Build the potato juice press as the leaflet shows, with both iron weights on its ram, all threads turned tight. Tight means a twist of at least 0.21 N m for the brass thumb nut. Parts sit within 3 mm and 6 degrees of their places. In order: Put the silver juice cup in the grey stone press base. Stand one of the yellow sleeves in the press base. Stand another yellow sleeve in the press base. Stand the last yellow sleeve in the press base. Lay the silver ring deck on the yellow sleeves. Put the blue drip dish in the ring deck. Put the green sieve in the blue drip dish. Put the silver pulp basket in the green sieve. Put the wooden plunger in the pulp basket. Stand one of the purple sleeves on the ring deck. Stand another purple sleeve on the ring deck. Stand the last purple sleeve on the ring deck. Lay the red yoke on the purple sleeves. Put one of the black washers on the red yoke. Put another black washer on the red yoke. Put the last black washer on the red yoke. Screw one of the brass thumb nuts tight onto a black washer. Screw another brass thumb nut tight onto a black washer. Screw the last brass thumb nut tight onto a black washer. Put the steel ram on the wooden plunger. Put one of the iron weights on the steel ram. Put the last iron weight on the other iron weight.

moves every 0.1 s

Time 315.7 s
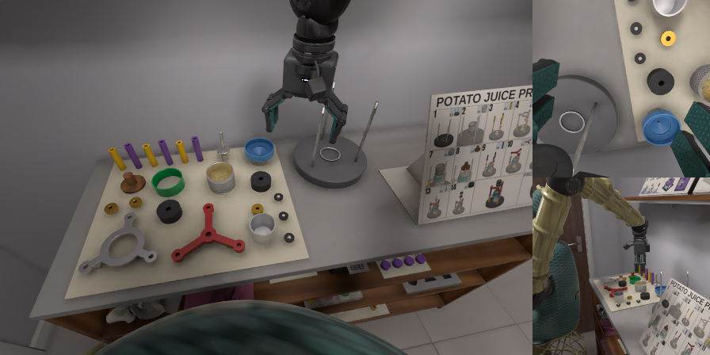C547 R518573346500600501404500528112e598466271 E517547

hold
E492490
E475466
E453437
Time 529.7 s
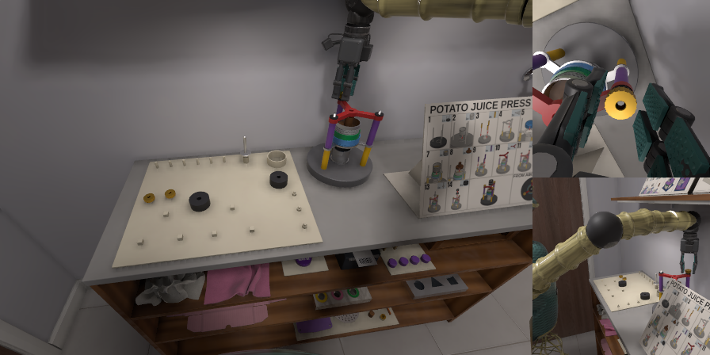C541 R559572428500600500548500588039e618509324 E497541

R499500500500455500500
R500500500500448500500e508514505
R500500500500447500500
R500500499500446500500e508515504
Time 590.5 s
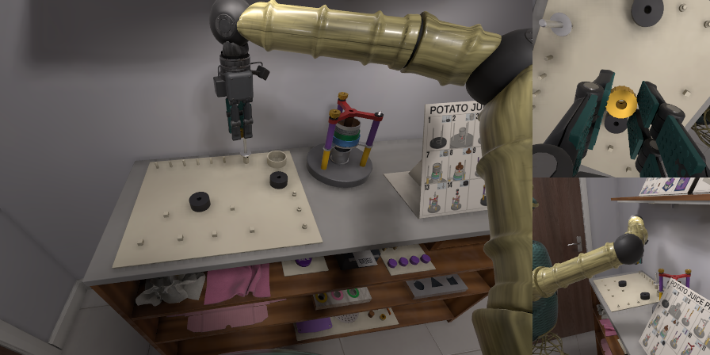C541 R486578383499600500537500407026e600532346 E497541

R551488510500483500500e539506485
R551488511500484499500e537507485
R551489511500484499500e534508485
R551489511500483499500e533508484
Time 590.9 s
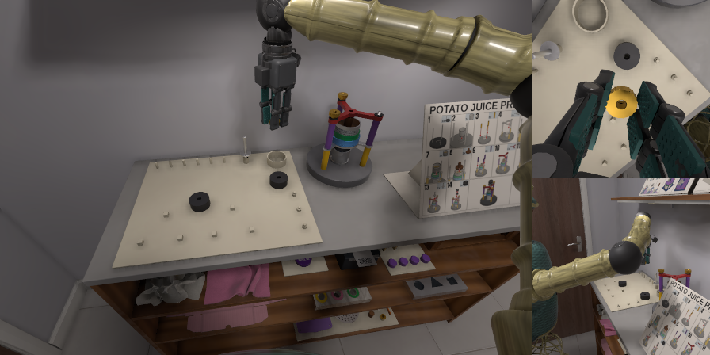C541 R508573387499600500558500419026e617535339 E497541

R551489511500483500500e532498479
R551489511500484500500e531491475
R551489511500486500500e529496477
R551491511500488499500e527496477
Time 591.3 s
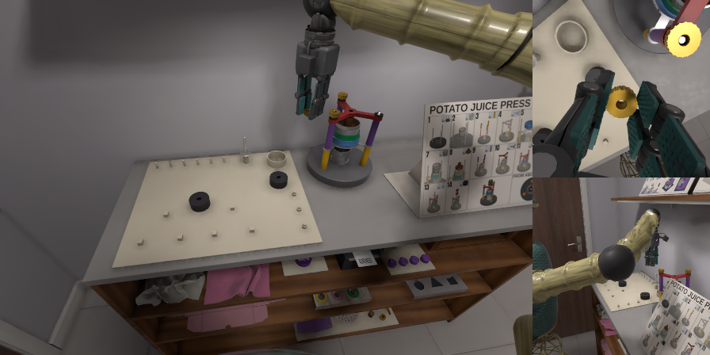C541 R531568392499600500576501435026e631534330 E497541

R552494511500490499500e525493476
R552495510500493499500e525499477
R551497510500496500500e524507481
R552499511e523510482
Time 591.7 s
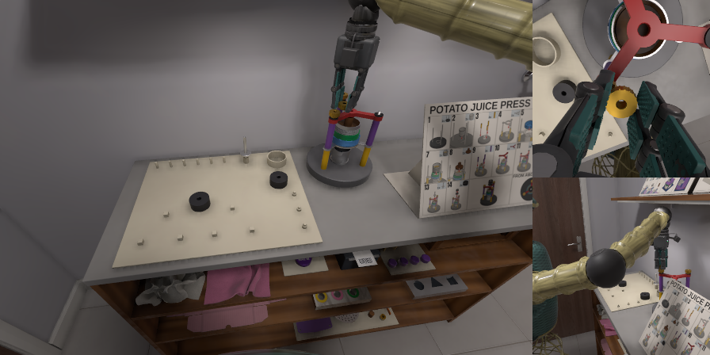C541 R553566397499600500583500444026e642535320 E497541

R552501511e520507482
R549501510e517498480
R540500508e513495483
R529499506
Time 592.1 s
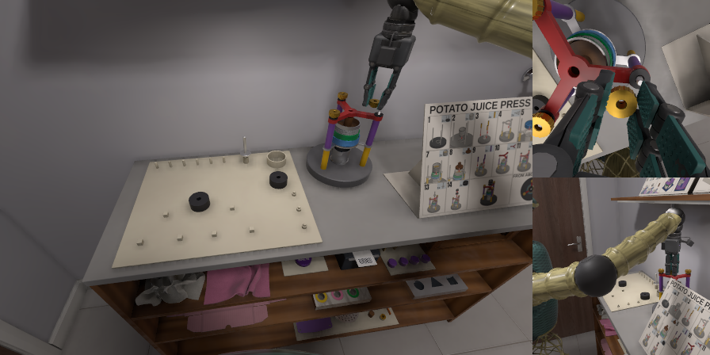C541 R574567402499600499583500444026e649535312 E497541

R515500504
hold
hold
hold
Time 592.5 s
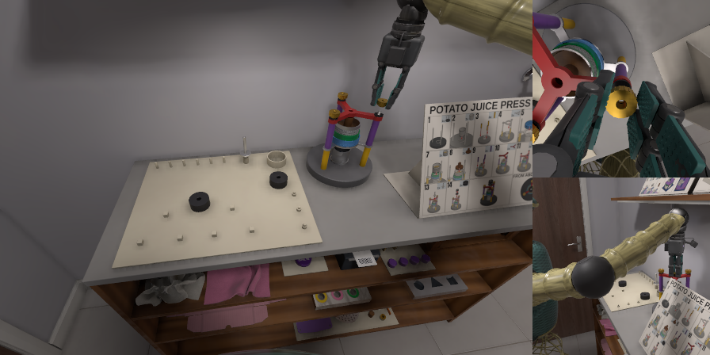C541 R578567403500600500583500444026e651536311 E497541

hold
hold
R499504499
R499509498
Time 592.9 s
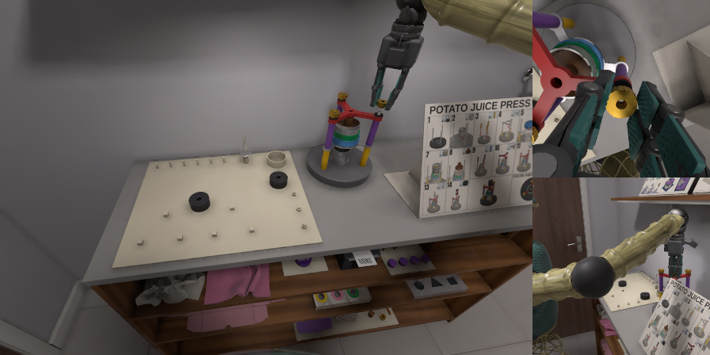C541 R578568403500600500583500444026e651536311 E497541

R499512499
R499511500
R499507500
hold
hold
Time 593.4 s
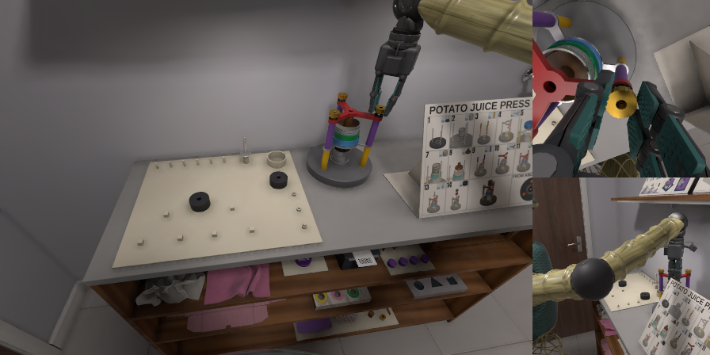C541 R578572402500600500583500444026e652537310 E497541

R499502500500522500500e500499499
R499502500500544500500
R499502500500552500500e500496498
R499502500500553499500
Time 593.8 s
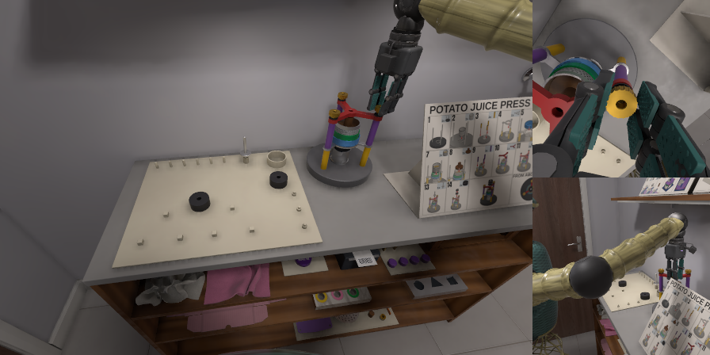C541 R578572403500600500545500411026e652535310 E497541

R499502500500554499500e499494498
R499502500500553500500
R499502500499553500500e499493497
R499502500499553500500
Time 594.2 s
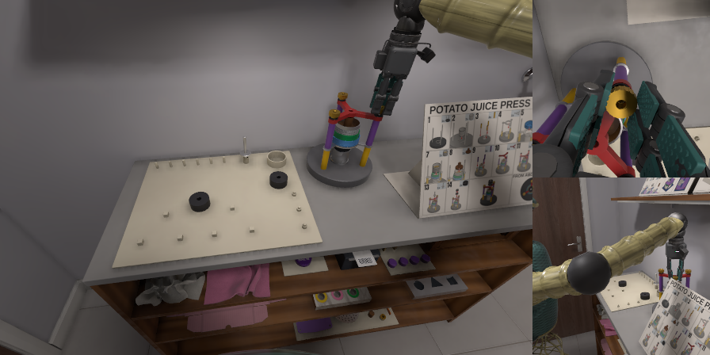C541 R578572403499600500468500405026e651532308 E497541

R499501500499553500500e498493498
R499501500499553500500
R499501500499554500500e498493498
R499501500499554500500
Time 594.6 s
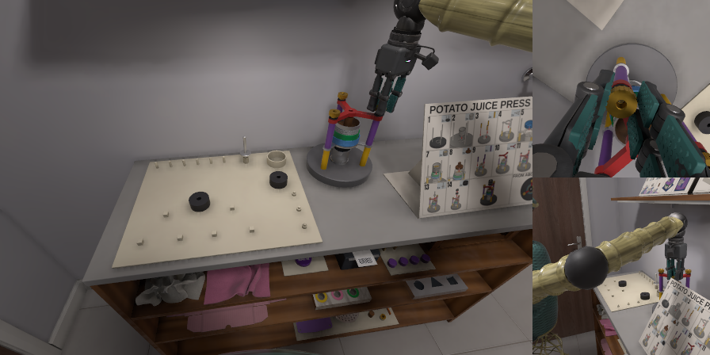C541 R578572403500600501410500456026e650528307 E497541

R499501500499554500500e498492498
R499501500499553500500
R499501499499553500500e497491498
R499501499499553500500
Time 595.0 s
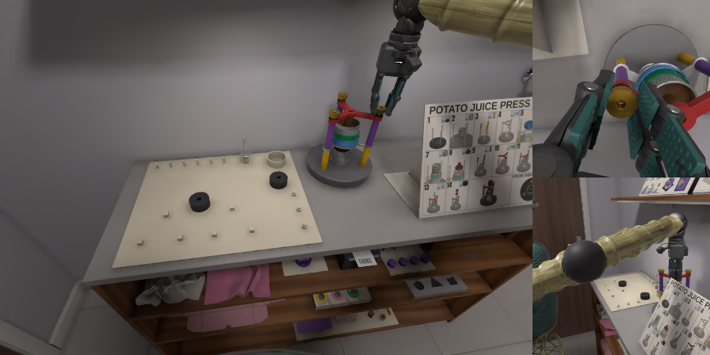C541 R578572403500600501406500534026e649525306 E497541

R499501500499553500500e496491498
R498501500499553500500
R498501500500552500500e496490497
R498501500500553499500
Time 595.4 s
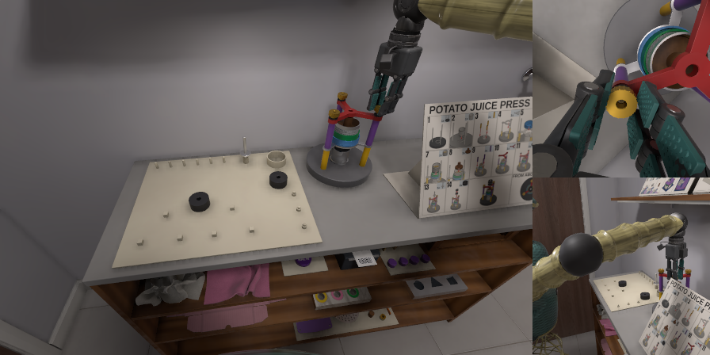C541 R578572403500600501458499591026e647520304 E497541

R498501500499553499500e495489498
R498501500499552500500
R498501500499549500500e495489497
R498501500500544500500
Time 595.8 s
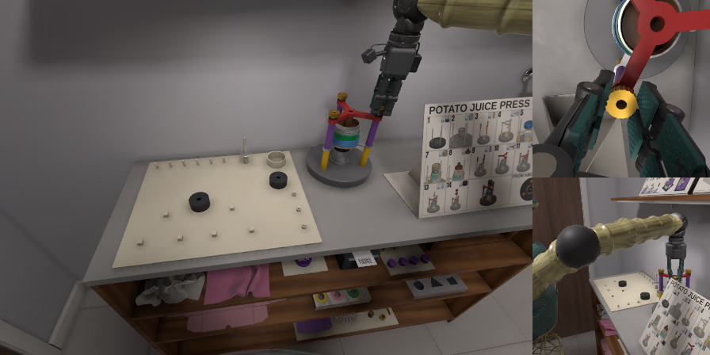C541 R578572403500600500533500594026e645515303 E497541

R498501500500530500500e496494499
R498501500499515500513
R498501500499506500500
hold
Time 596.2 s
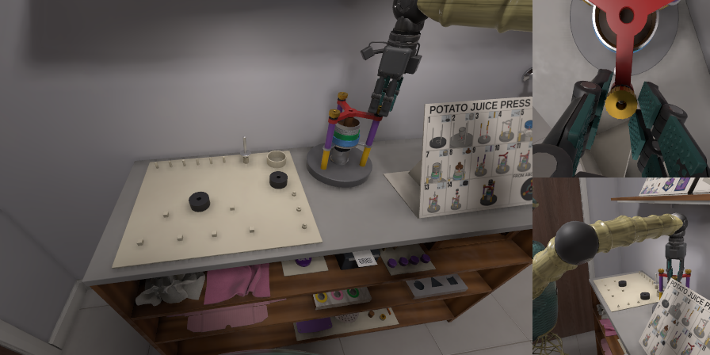C541 R578572402500600500560500580036e644513302 E497541

hold
R500499500500496500500
R500499500500478500500
R499499500501459500500e506512503
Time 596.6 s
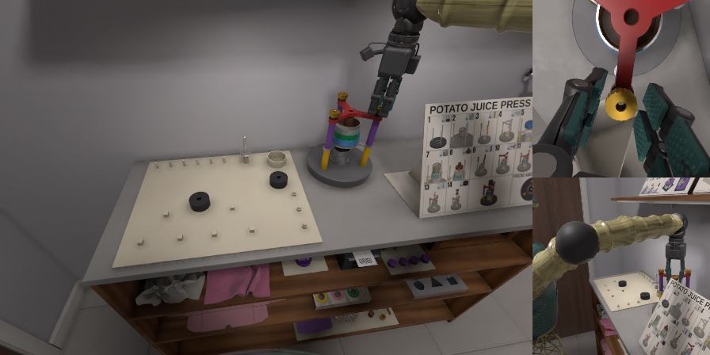C541 R578572402500600500548500588039e644513303 E497541

R499499500501450500500
R500500500500449501500e506514504
R500500500500449501500
R500501499500448500500e505513504
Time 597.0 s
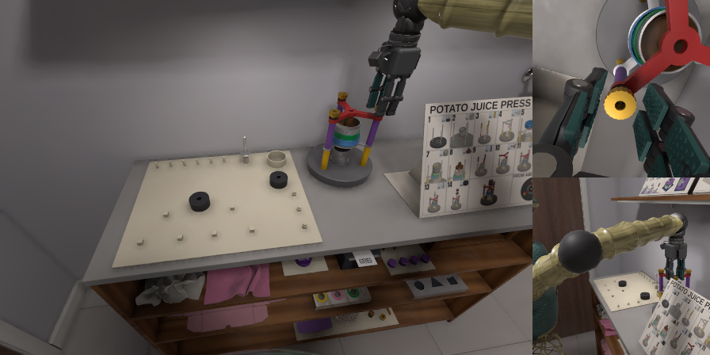C541 R578572402500600500475500597039e647519304 E497541

R499500499500448500500
R499499500500449500500e504511504
R499499500500449500500
R500500500500449500500e504511503
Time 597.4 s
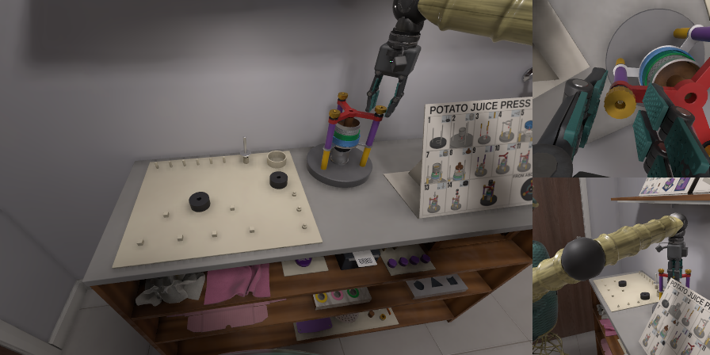C541 R578572402500600500414500551039e649523305 E497541

R500500500500448500500
R499500500500449500500e503510503
R499500499500449500500
R499500499500449500500e503510503
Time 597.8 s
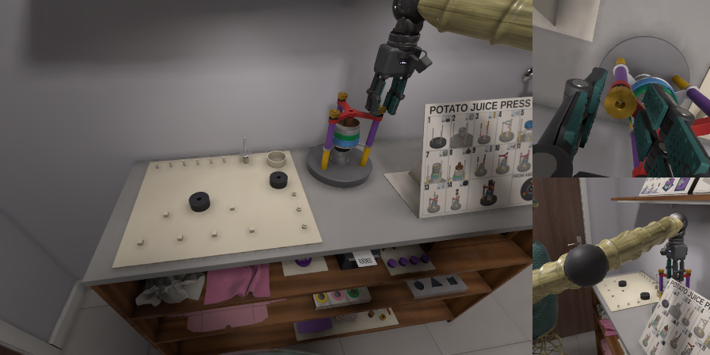C541 R578572402500600500401500487039e650528307 E497541

R499500500500448501500
R500500500500448501500e502509503
R500499500500449500500
R499500499500449500500e502510503
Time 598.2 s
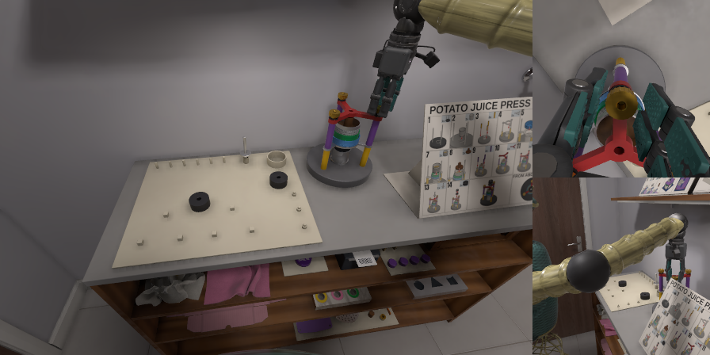C541 R578572402500600500446500416039e651531308 E497541

R498499500500448500500
R500500500500449500500
R500499500501449500500e502508502
R499500499500449501500
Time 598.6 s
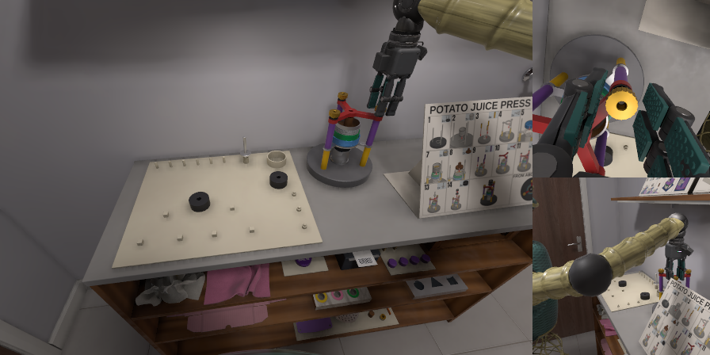C541 R578572402500600500521500402039e651535309 E497541

R499500499500448501500
R499499500500448500500e501508503
R499499500500449500500
R499501500500449500500
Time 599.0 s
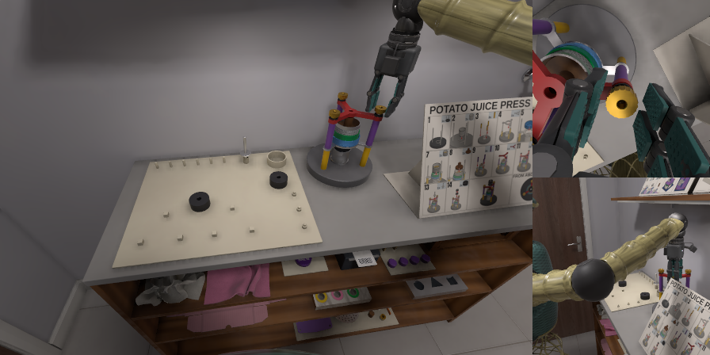C541 R578572402500600499583500445039e652538311 E497541

R500500500500449500500e501507502
R500499499500449500500
R499500500500449501500e501507502
R499500500500452501500
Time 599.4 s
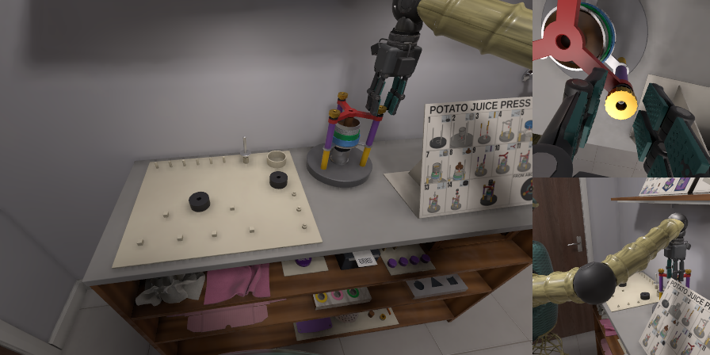C541 R578572402500600500598500518039e652540311 E497541

R500500500500470500500
R500500500500489500500
hold
R499499499
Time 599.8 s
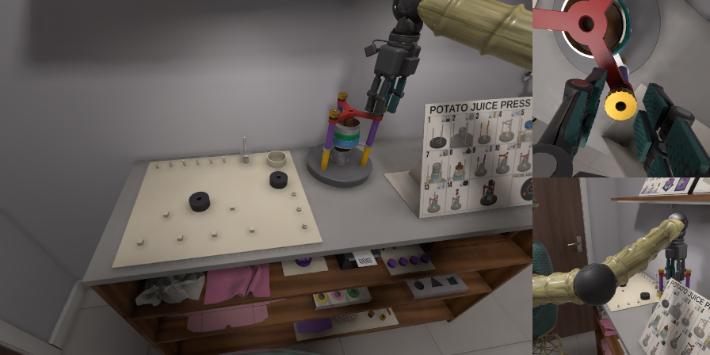C541 R578572402500600500590500544039e652541312 E497541

hold
hold
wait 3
R499499499500500500478
hold
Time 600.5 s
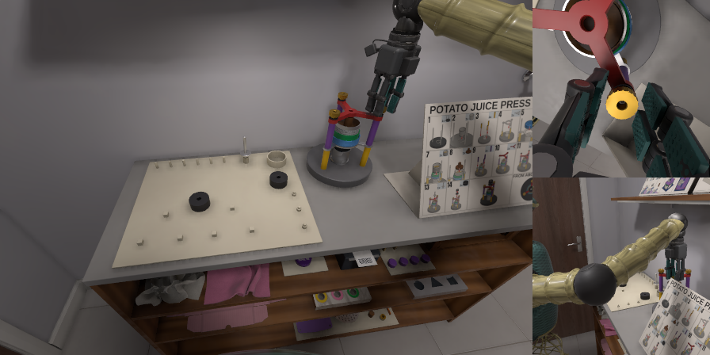C541 R578572402500600500590500544037e652541311 E497541

R499500500
hold
R498500500500512500500e500502501
R499500500500532500500
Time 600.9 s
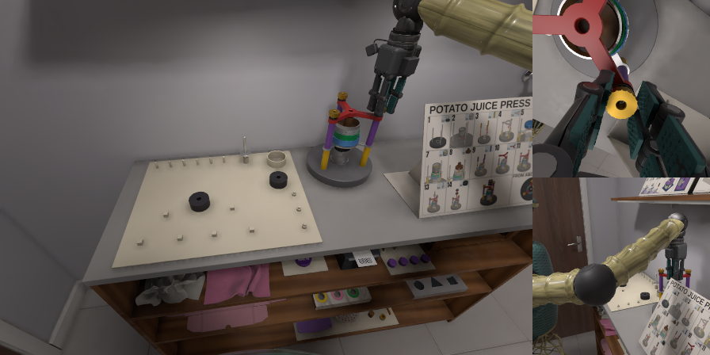C541 R578572402500600499595500532026e652541312 E497541

R499500500500546499500e500496498
R499500500500551499500
R498500500500552499500e499494498
R498500500500552499500
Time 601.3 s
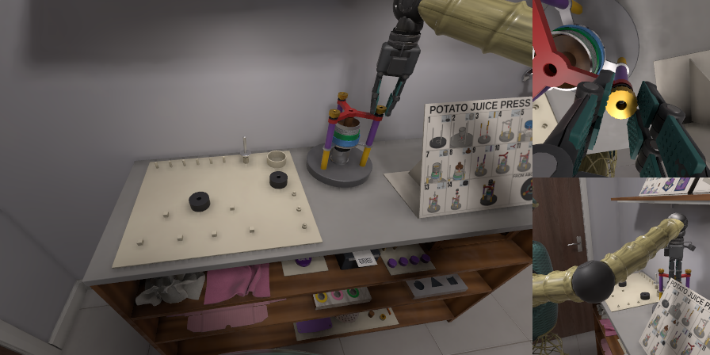C541 R578572402500600500590500457026e652538311 E497541

R498500500500552499500e499494498
R499500500500551499500
R499500500500551500500e499494498
R498500500499552499500
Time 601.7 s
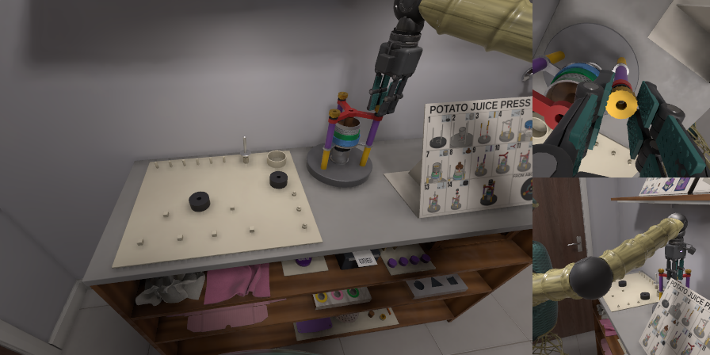C541 R578572402499600500535500406026e652536309 E497541

R498500500499552499500e498493499
R498500500500551500500
R498500500500551500500e499494498
R498500500499552500500
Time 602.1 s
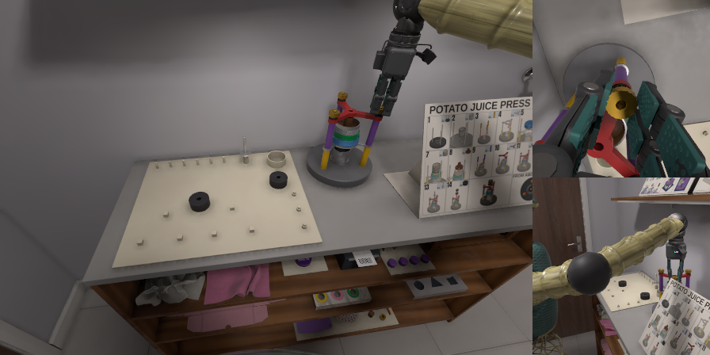C541 R578572402500600500460500409026e651533308 E497541

R498500500500552500500e498493498
R498500500500551499500
R498500500499551500500e498492498
R498500500500552500500
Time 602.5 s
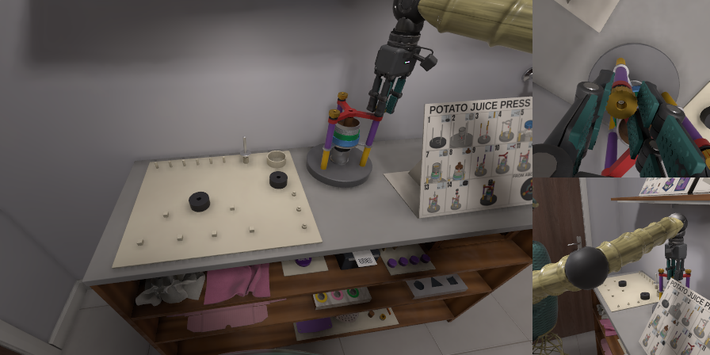C541 R578572402500600500407500463026e650529307 E497541

R498500500500551500500e498492498
R498500500500551500500
R498500500500552500500e497492498
R498500500500551500500
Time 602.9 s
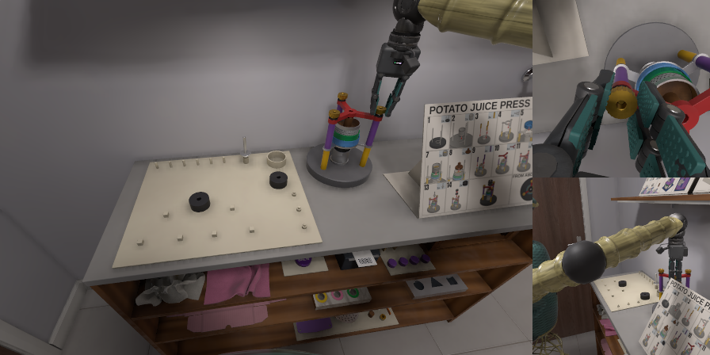C541 R578572402500600501408500538026e649525306 E497541

R498500500499551500500e496491498
R498500500499551500500
R498500500500552500500e496490498
R498500500500552499500
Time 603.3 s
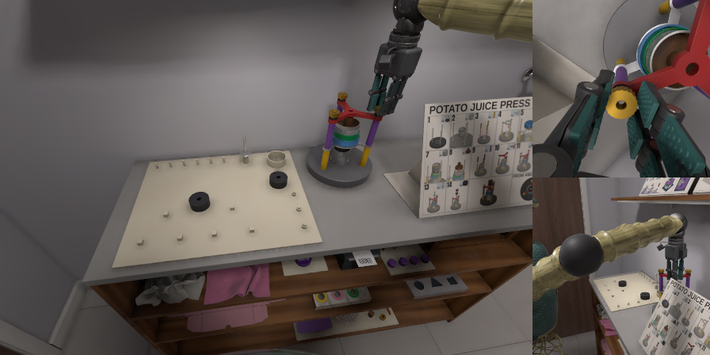C541 R578572402500600501452499588026e648521304 E497541

R498500500499551499500e495490498
R498500500500551500500
R498500500500550500500e495489497
R498500500499547500500
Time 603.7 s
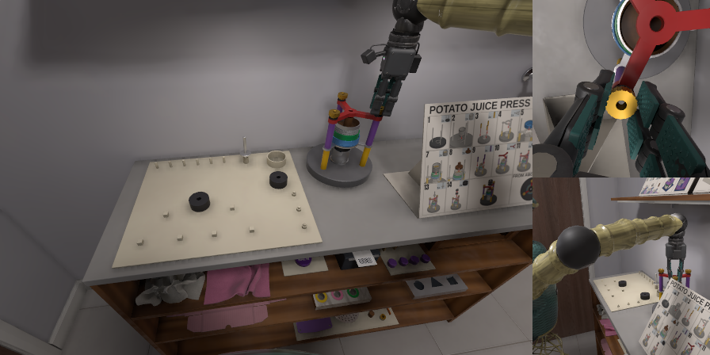C541 R578572402500600500534500594026e646516303 E497541

R498500500500536500500e496492498
R498500500500521500500
R498500500500509500513
R498500500500503500500
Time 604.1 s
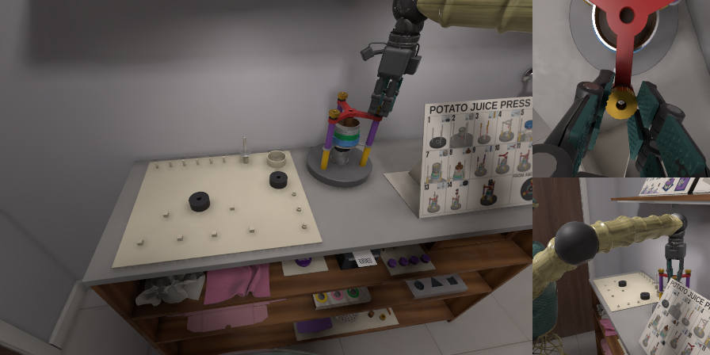C541 R578572402500600500559500580031e644513302 E497541

hold
hold
R499499499500488500500
R499499500500468500500e504509503
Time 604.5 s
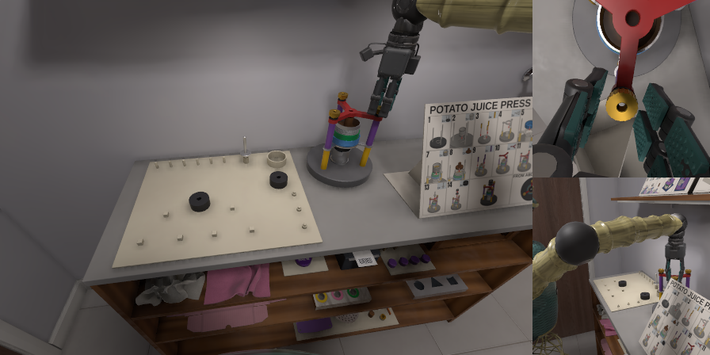C541 R578572402500600500548500588039e644513302 E497541

R499500500500453500500
R500500500500449500500e506514504
R500500499500449500500
R500500500500449501500e506513503
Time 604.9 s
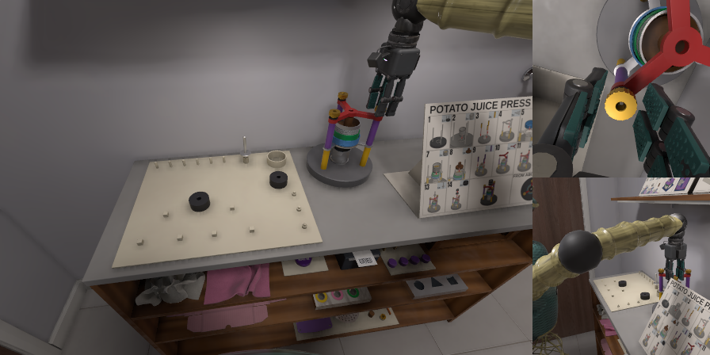C541 R578572402500600500475500597039e647518304 E497541

R499500500500448501500
R500500500500448500500e504512504
R500500499500449500500
R499499500500449500500e504511503
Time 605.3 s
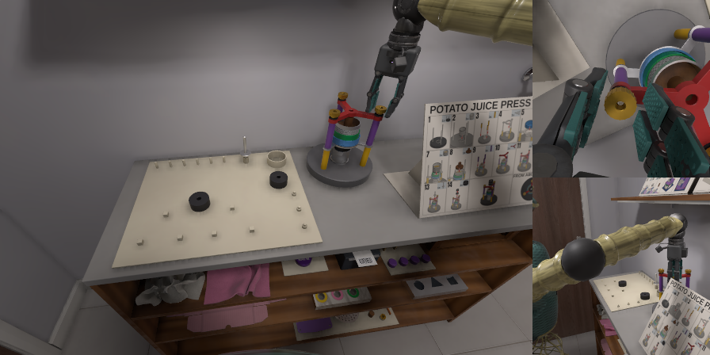C541 R578572402500600500414500552039e649523305 E497541

R499499500500449500500
R499500500500449500500e503510503
R499500500500448500500
R499500500500448501500e503510503
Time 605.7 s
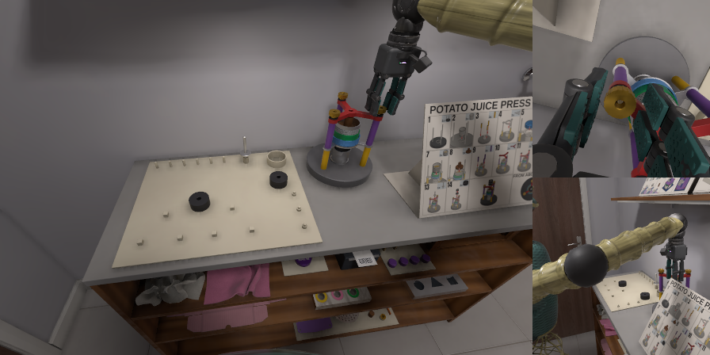C541 R578572402500600500403500476039e650527307 E497541

R500500499500449501500
R500500499500449500500e503510503
R499499500501448500500
R499500500500448500500e502510503
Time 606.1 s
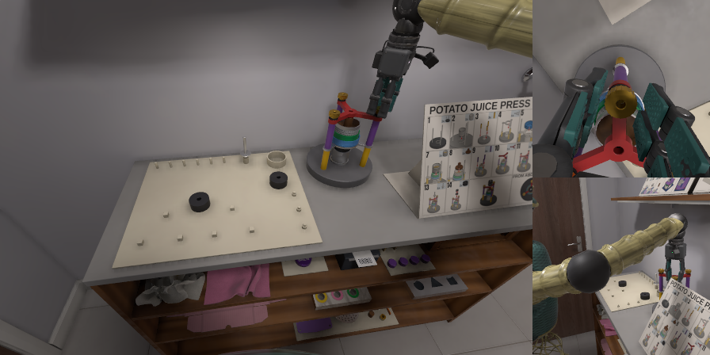C541 R578573402500600500447500415039e651531308 E497541

R499499500500449500500
R500500500500449500500
R499499500500449500500e501506502
R499500499500449500500
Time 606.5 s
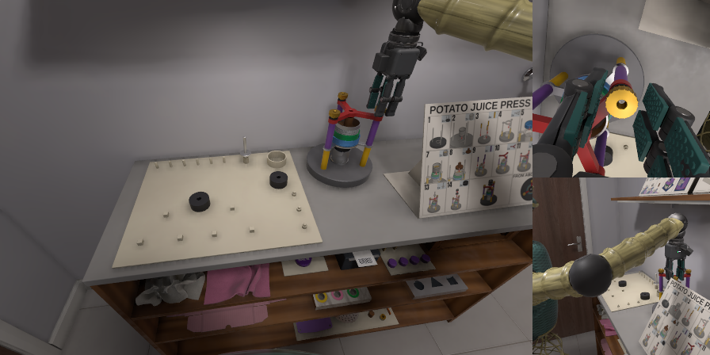C541 R578572402500600500511500401039e651534309 E497541

R499500500500448501500e502510503
R499500500500449501500
R500500500500449500500
R499499499501449500500e501507502
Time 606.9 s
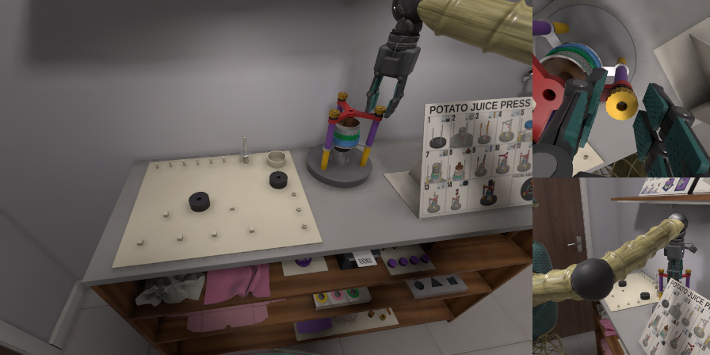C541 R578573402500600500583500445039e652537310 E497541

R499499499501449500500
R500500500500449500500e501508503
R500500500500448500500
R499500500500448500500e501507502
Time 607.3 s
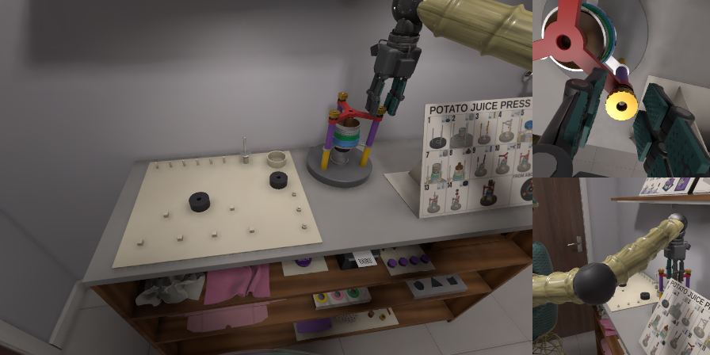C541 R578573402500600500598500519039e652540311 E497541

R499499499500461500500
R500500500499481500500
hold
hold
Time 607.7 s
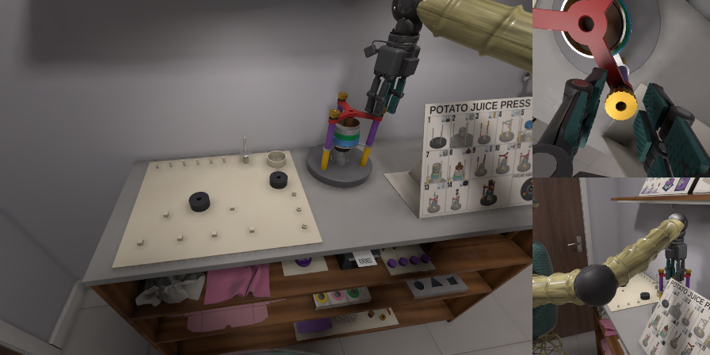C541 R578573402500600499590500544039e652541312 E497541

R499499499
R499499499501500500478
hold
R499500500500500500500
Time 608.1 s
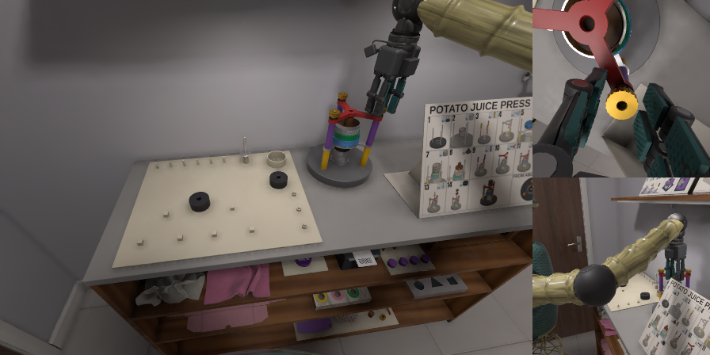C541 R578572402500600500590500544039e652541312 E497541

R499500500
hold
hold
hold
hold
